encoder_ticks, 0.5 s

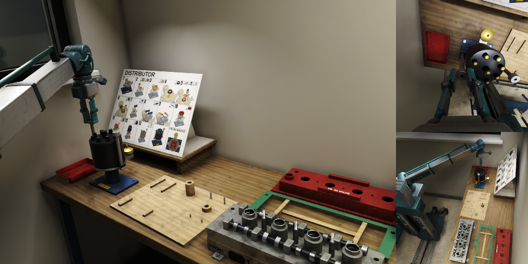R joints 60 102 185 185 0 -102 -164, 453 -703 246, 0 0 -100, -97 -24 0, 23. Torso joints 654. Base. Camera -609 -66 587, 62 -71 -34, -77 -63 -8
2734,3214,185,185,2051,883,183,23,654,0,0,2048

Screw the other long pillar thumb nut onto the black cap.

2735,3208,184,184,2051,889,182,14,654,0,0,2048
